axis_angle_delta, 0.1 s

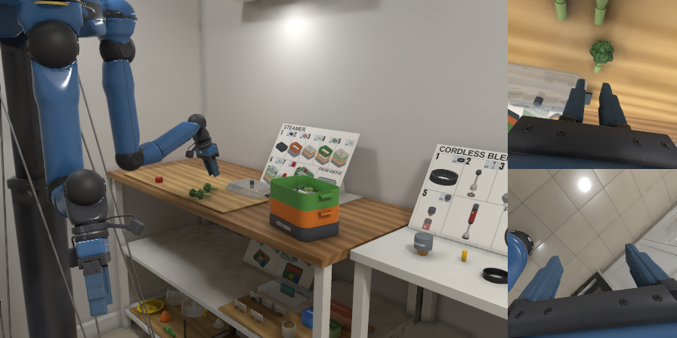R 288 -535 84, 19 -29 -94, 27 -90 33, 94. L 342 520 91, 25 23 -94, -70 71 0, 24. Base. Camera 629 -1308 530, -6 97 -22, 100 7 0

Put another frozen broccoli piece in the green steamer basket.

right position: 0.0 0.0 0.0
left position: -0.4 0.4 -0.2; rotation: 0.82 -0.04 0.57 0.6
base: 0.0 0.0 0.0
